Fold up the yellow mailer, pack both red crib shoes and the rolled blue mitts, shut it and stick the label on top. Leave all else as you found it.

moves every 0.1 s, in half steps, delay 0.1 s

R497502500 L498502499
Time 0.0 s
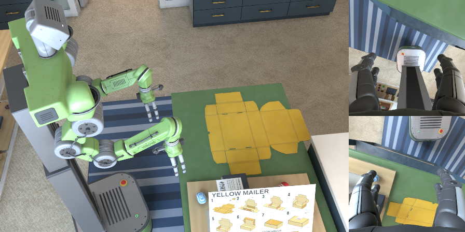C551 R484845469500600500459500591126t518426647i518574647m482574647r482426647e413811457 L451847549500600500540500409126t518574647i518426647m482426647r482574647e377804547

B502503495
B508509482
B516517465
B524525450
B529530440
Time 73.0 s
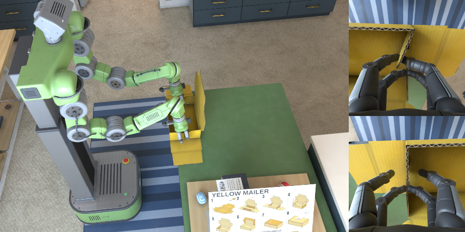C551 R496875526514599501491500600050t518467647i518533646m482507640r482493640e415832506 L491875584513599501491500600000t516491639i518479644m482494639r482507639e409834592

R502456501t500498500i500502500m500501499
R500444497503500500500t500497500i500503500m500501499r500499499
R500440487506500502500t500496500i500504500m500502500r500498500
R505458455524498509500t500492500i500509500m500517504r500483504
R508480422543496514500t500492500m500527506r500474506
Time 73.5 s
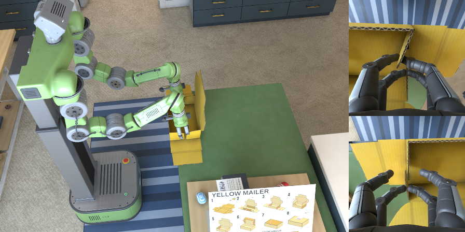C551 R496862524513599506491495599057t518463647i518536646m482510640r482490640e417825503 L491875585513599501491500600000t516491639i518478644m482494639r482507639e409834592

R507496404553496517500t500496500i500505500m500526505r500475505
R505506400554498515500t500501500i500501500m500517503r500483503
R494518401555500511500i500498500m500509501r500491501
R482532404556504506500r500495501
R467550413554512502500
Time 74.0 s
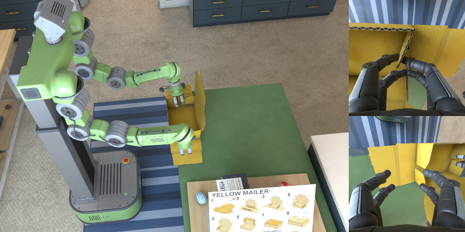C551 R496862499501585553493447584067t518459647i518541647m482538646r482462646e422821484 L491875584513599501491500600000t516491639i518478644m482494639r482507639e408834592

R455564421551516500500
R450570427548516500500m500501500r500499500
R449572432546516500500
R453580437542514502500
R456596450536512506500r500491500
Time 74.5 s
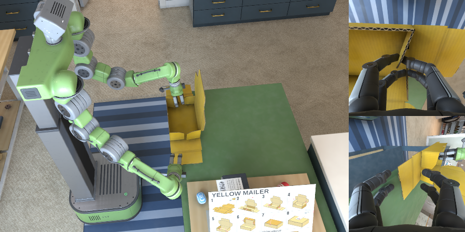C551 R486875480510554584501416554065t518459647i518540647m482540646r482468646e419826472 L491875584513599501491500600000t516491639i518478644m482494639r482507639e409834592

R467610477524506509500r500470504
R500596497510504503500r500480501
R506570505r500495500
R501538508
Rr500502500
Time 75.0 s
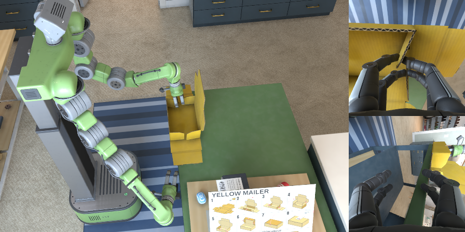C551 R480898474514537592505407536065t518459647i518540647m482540646r482458647e425832459 L491875584513599501491500600000t516491639i518478644m482494639r482507639e408834592

hold
hold
hold
hold
R503506500
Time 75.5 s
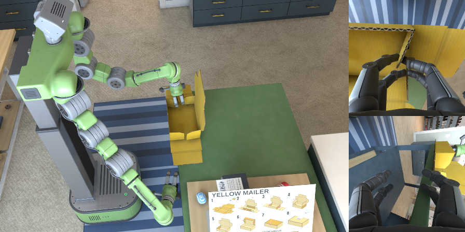C551 R480898474514538591506407537065t518459647i518540647m482540646r482459647e424833460 L491875584513599501491500600000t516491639i518478644m482494639r482507639e409834592

hold
R502504501
hold
hold
R501506524
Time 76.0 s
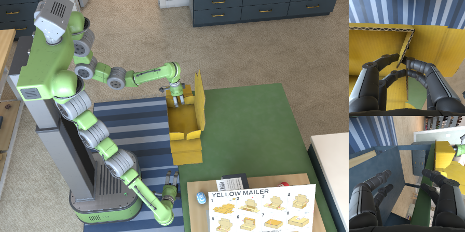C551 R480899474514538591506407537065t518459647i518540647m482540646r482459647e425833459 L491875584513599501491500600000t516491639i518478644m482494639r482507639e409834592

R501506547
R499502556
R500494551501500498500
R502472532498498496500
R504448511494494495500m500502501
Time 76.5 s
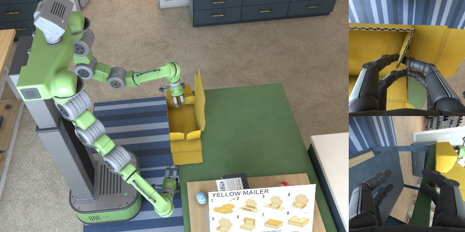C551 R480898484514538591505407538065t518459647i518540647m482539646r482459647e420837468 L491875584513599501491500600000t516491639i518478644m482494639r482507639e409834592

R506436502491492493500m500503501
R506434502491490493500m500504501
R505438509485486493500m500503500
R509440517479482491500
R513440523476480489500
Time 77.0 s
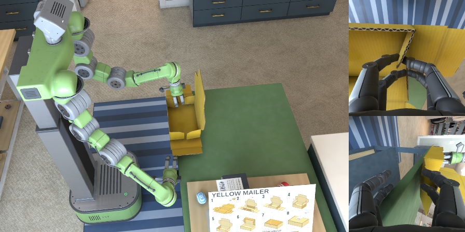C551 R481883486509547588496412547065t518459647i518540647m482540647r482458647e415832474 L491875584513599501491500600000t516491639i518478644m482494639r482507639e409834592

R520434523476478486500r500510500
R527428527477478484500r500519500
R537434540481480485500r500521499
R547440550484482485500r500523499
R527466552484486495500r500504500
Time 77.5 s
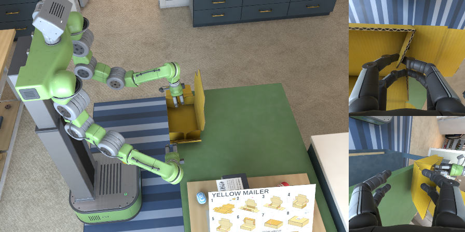C551 R485866495497566575481425564065t518459647i518540647m482541647r482461646e418823482 L490875584513599501491500600000t516491639i518478644m482494639r482507639e409834592

R522468553485492496500m500502499r500496501
R521470555484496498500
R522476559480498499500
R524482563478498498500
R517494565477502500500m500501500
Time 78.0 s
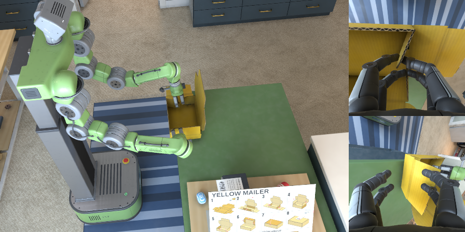C551 R491858508494576564477436573065t518459647i518540647m482541646r482460647e421820487 L491875584513599501491500600000t516491639i518478644m482494639r482507639e409834592

R512504566479506501500
R506518561479510504500
R499528556479512504500m500501501
R493540548476516504500
R491544537476518504500
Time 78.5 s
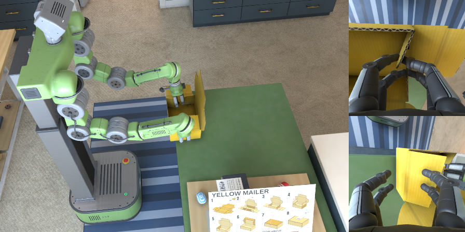C551 R494861524496589546484454587064t518459647i518539646m482540646r482460647e420822498 L491875584513599501491500600000t516491639i518478644m482494639r482507639e409834592

R494530521485512503500i500502501
Rm500499500
R499504502i500502501
hold
R499504502498500499500t500503500i500498500m500497500r500503500 Le498488499
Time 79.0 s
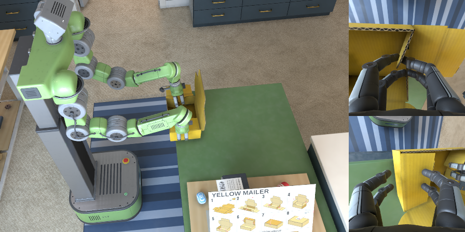C551 R493866528497592538491462592066t518459647i518541647m482541647r482460647e419824500 L491875584513599501491500600000t516491639i518478644m482494639r482507639e409834592

R498510506488502498500t500505500i500495500m500495500r500505500
R498518512478502498500t500505500m500495500
R498522512474500497500t500505500i500495500m500495500r500505500
R500518510474500497500t500505500i500495500m500495500r500505500
R499518504474500497500t500505500i500501500m500501500r500505500
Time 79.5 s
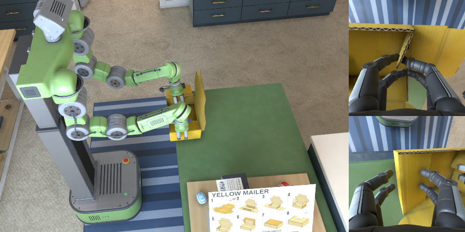C551 R492869529498597524491476597055t518465647i518536647m482536647r482465647e419824504 L491875585513599501490500600000t516491639i518478644m482494639r482507639e408832592

R500520497474500497500t500505500i500501500m500502500r500505500
R499518494474500497500t500505500i500502500m500502500r500506500
R501516496476500499500t500505500r500506500
R499514494484500500500t500505500r500506500
R499510494t500505500r500506500
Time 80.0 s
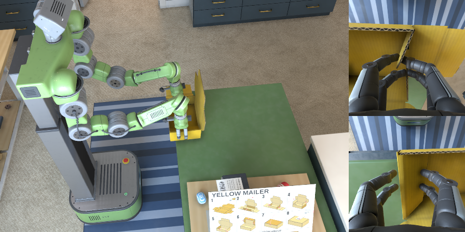C551 R493873528500600502491498600048t518473647i518537647m482537646r482473647e419825508 L491875585513599501490500600000t516491639i518478644m482494639r482507639e408832592

R501506493498500499500t500505500r500506500
R501504493t500505500r500506500
R501504493t500505500r500506500
R501504493t500505500i500499500m500499500r500506500
R501504493t500505500i500499500m500499500r500506500
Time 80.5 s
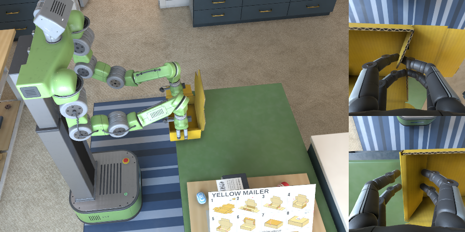C551 R493873527500600501491499600042t518481647i518539647m482539647r482482647e419825507 L491875585513599501490500600000t516491639i518478644m482494639r482507639e408832592

R501504493t500505500i500499500m500499500r500506500
R501504493t500505500i500499500m500499500r500506500
R499504494t500505500i500500499m500499500r500506500
Rt500505500i500500499m500499500r500506500
R500502497t500505500m500499500r500506500
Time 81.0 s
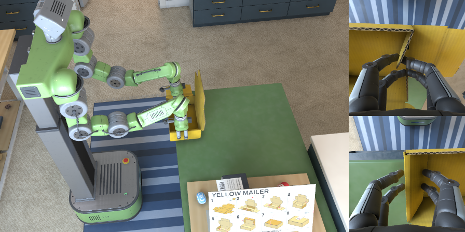C551 R493874525500600501491499600037t518488647i518541647m482541647r482490647e419825507 L491875585513599501490501600000t516491639i518478644m482494639r482507639e408832592

Rt500505500m500499500r500501499
Rt500503500m500499500r500503499
Rt500510494i500481498m500480497r500518490
Rt500521487i500463491m500462490r500533479
R499502502t500528481i500452484m500452483r500541469
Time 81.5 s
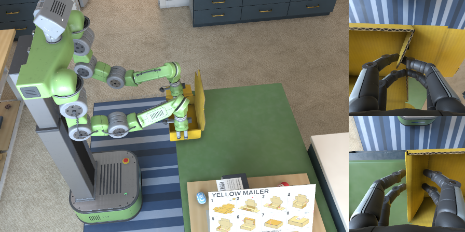C551 R493874525500600500491500600031t518493647i518541646m482541647r482494647e419825507 L491875584513599501490500600000t516491639i518478644m482494639r482507639e408832592

Rt500522485i500465487m500465487r500535473
R498500506
Ri500473490m500473490r500532475
Rt500516489r500530477
hold
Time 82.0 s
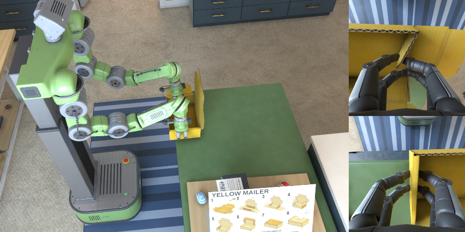C551 R493874524500600500492500600003t518503641i518522643m482522643r482503642e419825506 L491875585513599501491500600000t516491639i518478644m482494639r482508639e408832592

R499502507i500476490 L497514500500498503500
R499506507 L497512500501498506500
R499510507 L499510502501500508500
R499512507 L499508502500500510500
R499514504 L497506500500500510500
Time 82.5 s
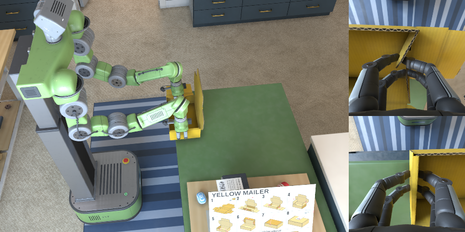C551 R493875524500600500492500600003t518503641i518522643m482522643r482503642e418826506 L491875585508600501491500600000t516491639i518478644m482494639r482508639e410831592

R499518504 L499504502501500508500
R498520503i500475490m500475490r500529478 L500504500499498507500
hold
Rt500516488i500474489m500473489r500530476 L500506500502500501500
hold
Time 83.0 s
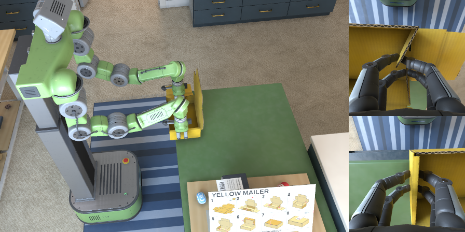C551 R493875525501600501491499600003t518503641i518522643m482522643r482503642e419826506 L490875585502600501490500600000t516491639i518478644m482494639r482508639e414828592

hold
R496516505t500509495i500486496m500486496r500516490
R498512506499498502500t500500501i500499500m500499500r500500501
R497508508t500499500i500501500m500501500r500499500
R497504508499496502500t500499500i500501500m500501500r500499500
R497502508t500499499i500502500m500502500r500500499
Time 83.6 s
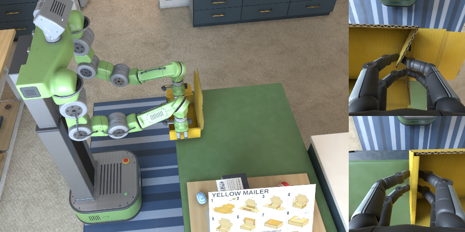C551 R493875525501600501490499600007t518500642i518523643m482523644r482500643e419826506 L490875585502600501491499600000t516491639i518478644m482494639r482508639e414828592

R498498506t500498499i500502500m500503500r500500499
Rt500498499i500503500r500499499
R498500503t500498499i500501500m500501500
Ri500499500m500498500r500501498
R499500502i500497500m500496500
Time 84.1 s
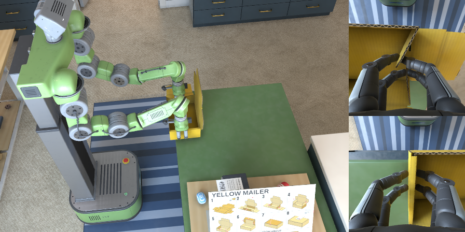C551 R493875526500600500489500599014t518497642i518526644m482526644r482496644e419826507 L491875585502600501491499600000t516491639i518478644m482494639r482508639e414828592

R499496502i500496500m500495500
R499480502t500501500i500495500m500495500r500503498
R499462502t500502500i500495500m500496500r500504498
R502454504i500495500m500496500
R507452508i500496499m500496499
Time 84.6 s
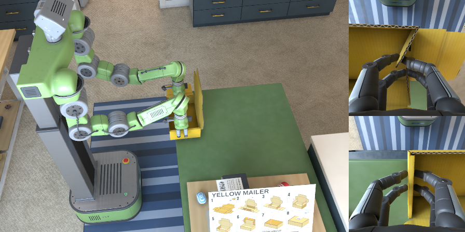C551 R493869526500600501489499599008t518496642i518520644m482520644r482496643e419822507 L491875585502600501491499600000t516491639i518478644m482494639r482508639e414828592

R508452512t500502499i500496499m500496499r500505498 L498506499
R510458513i500495499m500495499
R507474511i500495499r500505498
R502492504t500503499i500495499m500494499
Rt500504498i500495498m500494498r500506498
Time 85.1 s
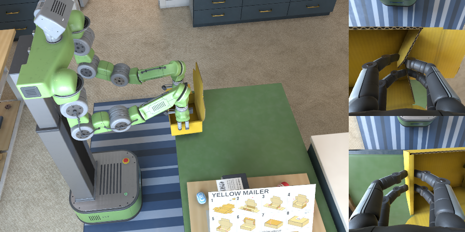C551 R495859528500600500489500599007t518496642i518518644m482519644r482496643e422816508 L491874585502600500490500600000t516492640i518478644m482494639r482508640e414828592

Ri500495498m500493498 L497512498502500501500
Rm500493497r500507497
Rt500505498i500494498
Rt500505497i500494497m500492496
Rr500508496
Rt500506497i500494497m500492496
Rt500506497i500493497m500491496r500508496
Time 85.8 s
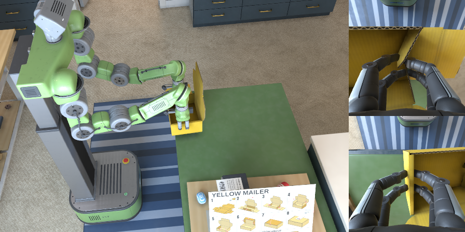C551 R495859529500600500489500599006t518496642i518518643m482518644r482497643e422816509 L491874585502600500490500600000t516492640i518478644m482494639r482508640e414828592

hold
Rr500509496
Rt500506497m500490496
Rt500497502i500499501m500498500r500501500
R503502505500498500500t500500501i500493499m500492499r500506498
R509504507t500506498i500485496m500485496r500513494
R511506509500498500500t500510495i500484494m500483494r500518490
R510506510t500511494i500487495m500486494r500519489
R508506512
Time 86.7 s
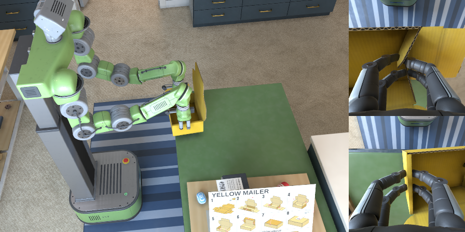C551 R497860529500600500488500599005t518493644i518514644m482515644r482495645e425816509 L491874585502600500490500600000t516492640i518478644m482494639r482509640e414828592

R507508513501498498500i500489496
R504512511m500487495r500518490
R501516508
R499518507
R498518509
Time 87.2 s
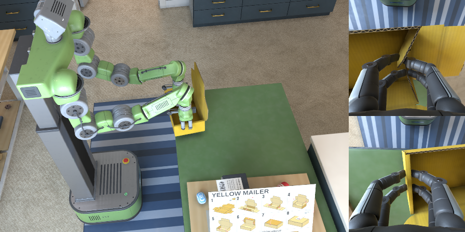C551 R498862530500600499487501599005t518493644i518513644m482515644r482495644e426817510 L491874585502600500490500600000t516492640i518478644m482494639r482509640e414828592

R497518508
R497516508t500513493i500491496
R497516508
R498518509
R497518508
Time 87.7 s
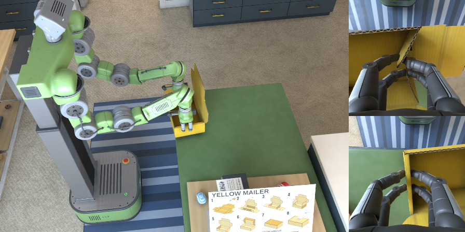C551 R499866530500600500487500599005t518492644i518513644m482515644r482495645e425819510 L491875585502600501490499600000t517492640i518479644m482494639r482509640e414828592

R497516508
Ri500492497m500488496r500519489
hold
hold
Rt500507497i500496499m500494498r500510495 L498506496
Rt500499500i500499500m500499500r500501500 L497506498500500497500
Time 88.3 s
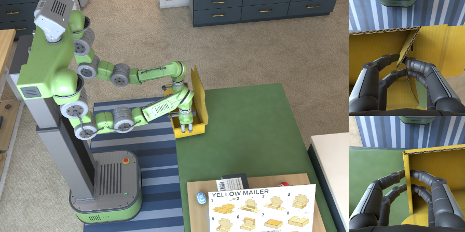C551 R499868530501600500487500599005t518492644i518513643m482515644r482495645e425820510 L491875586502600501491499600000t517492640i518479644m482494639r482509640e414828592

Ri500501500m500501500r500499500 L497508500
R498500506t500499499i500502500m500502500r500499499 L496510502
R498490503t500500499i500503500m500503500r500500499 L496510502
R500478503500498500500t500500499i500504500m500504500r500500499 L496512502501500498500
R511464506500492500500t500499499r500499499 L496514505
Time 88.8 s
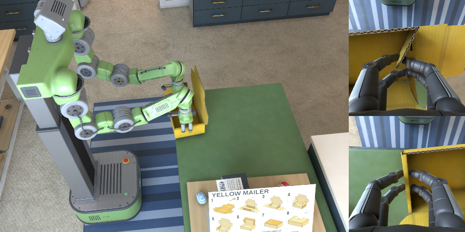C551 R498867531501600500487500599011t518487645i518514644m482516644r482490646e425820510 L491875586503600501491500600000t516491639i518478644m482494640r482509640e413829593

R520456511500486500500i500501500m500501500 L495514506501500498500
R512472507499490502500t500497500m500499500r500497499 L495514506501500498500
R503492502t500495501i500500502m500499501r500492501 L495516506501500498500
Rt500495502i500502503m500500502
Rm500501502r500494502
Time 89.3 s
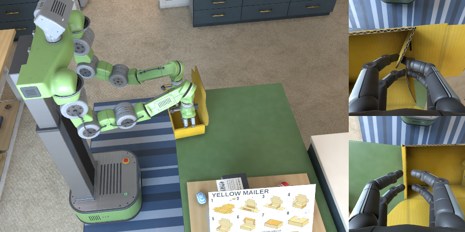C551 R501859533500600500480500598018t518483645i518517645m482518645r482485645e429814511 L491875587506600500490500600000t516491639i518478644m482494640r482508639e412830593

Rt500498501i500502501m500501501
hold
Rt500502500i500498500m500498500r500502500
R500504503t500505500i500496500m500496500r500505500
R502504504r500505500
R503504505t500505500i500496500m500496500r500505500
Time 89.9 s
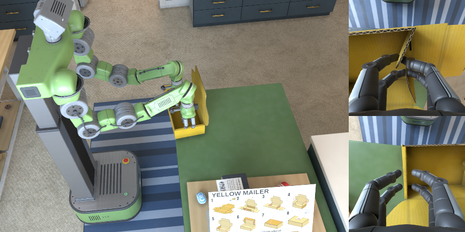C551 R501859533500600500480500598019t518483646i518517646m482518646r482483647e429814511 L491875587506600500490500600000t516491639i518478644m482494640r482508639e412830593

R503506505t500505500i500496500m500496500r500505500
R502506504t500505500i500496500m500496500r500505500
R503504502t500505500i500495500m500496500r500505500
R505504504t500505500i500495500m500496500r500505500
R502506504t500505500i500495500m500496500r500506500
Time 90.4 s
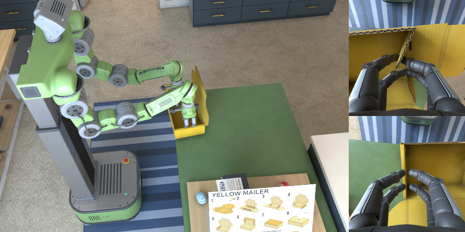C551 R502860534500600500480500598005t518491646i518512646m482512646r482490647e430815512 L491875587506600500490500600000t516491639i518478644m482494640r482508639e412830593

R502506504i500495500m500495500
R502506504i500495500m500495500
R502510504m500495500
R500514503t500505498i500494497m500495498r500507497
R500516500i500494497m500495497
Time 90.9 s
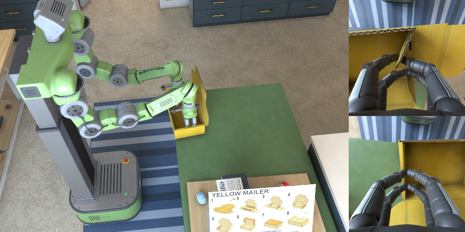C551 R503861534500600500480500598000t518494647i518507648m482508647r482494648e431815512 L491875587506600500490500600000t516491639i518478644m482494640r482508639e412830593

R500518500
R500518500t500507497i500490496m500491496r500510496
R497522500t500512494i500481490m500483491r500517491
R498526499t500515492i500475486m500476487r500522487
R498526496 L495516503
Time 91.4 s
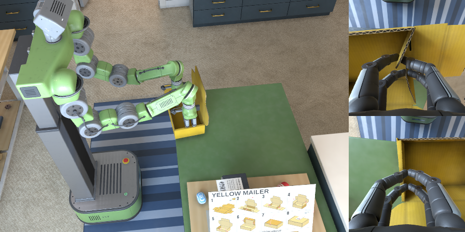C551 R503864535501600500480500598000t518497646i518508647m482508647r482498645e431817513 L491875587506600500490500600000t516490639i518478644m482494640r482508639e412830593

R498528496
R497532495
R498530493500500503500
Rr500518490
hold
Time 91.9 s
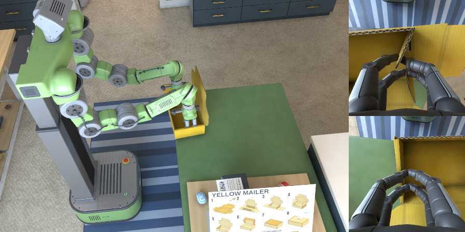C551 R503866536502600500480500598000t518498645i518508647m482510647r482501643e430818513 L490875587506600500490500599000t516490639i518477644m482494640r482508639e412830593

hold
R496518492t500510494i500478488m500477488r500514493
R496512492t500499498i500490494m500489494r500501499e502504497 Le497500500
R497504490t500487501i500505498m500503498r500485502
R497498490t500483502i500511500m500508499r500480503
R497492490t500483503i500510501r500481504
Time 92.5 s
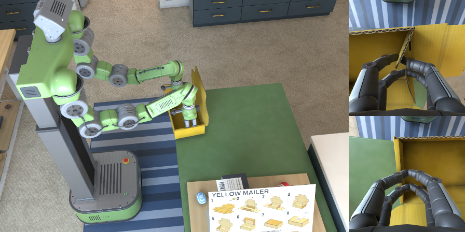C551 R503865536501600500480500598000t518497644i518509646m482511647r482500643e431818513 L491875587506600500490500600000t516490639i518477644m482494640r482508639e412830593

R497490490t500482504r500482504
R497482485t500483504r500483504
R494480482t501486503r500486503
R496484492t500499501r500498501
R496496499t500505500r500504500
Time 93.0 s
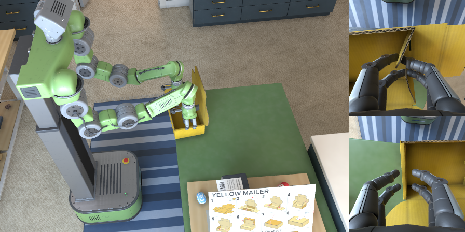C551 R503860533500600500480500598027t518476647i518519647m482518647r482476647e430816512 L491875587506600500490500600000t516490639i518477644m482494640r482508639e412830593

R499500502t500506499r500506499
hold
hold
hold
R500504503t500505500i500495500m500495500r500505500
hold
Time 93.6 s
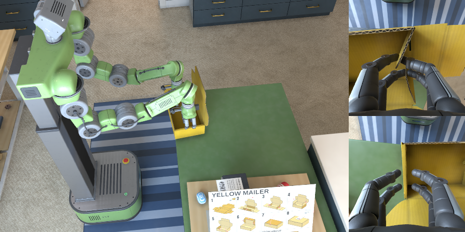C551 R502860533500600500480500598022t519481646i518519647m482519647r482481647e430815512 L491875587506600500490500600000t516490639i518477644m482494640r482508639e412830593

R502504504t500505500i500495500m500495500r500505500
R502506504t500505500i500494500m500495500r500505500
Rt500505500i500495500m500495500r500505500
R502504504t500505500i500494500m500495500r500505500
Rt500505500i500494500m500495500r500505500
